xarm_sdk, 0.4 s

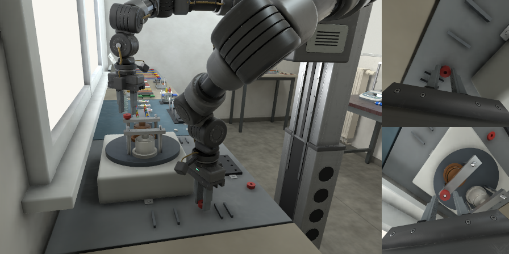R 575 -50 208, 0 0 -100, -83 55 0, 37. L 382 249 31, 0 0 -100, 35 -94 0, 25. Base. Camera 554 829 454, -21 -92 -33, -98 21 4
right.set_servo_cartesian([575.0, -50.0, 208.0, -179.9, -0.3, -123.7])
right.set_gripper_position(284)
left.set_servo_cartesian([381.5, 248.8, 31.0, -179.9, 0.1, 20.6])
left.set_gripper_position(195)
base.move(0.0, 0.0, 0.0)

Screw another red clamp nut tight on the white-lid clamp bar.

right.set_servo_cartesian([540.0, -48.9, 234.1, -179.8, -0.2, -107.0])
left.set_servo_cartesian([419.3, 213.7, 93.2, -180.0, 0.1, 31.1])
left.set_gripper_position(122)
base.move(0.1, 0.0, 0.0)
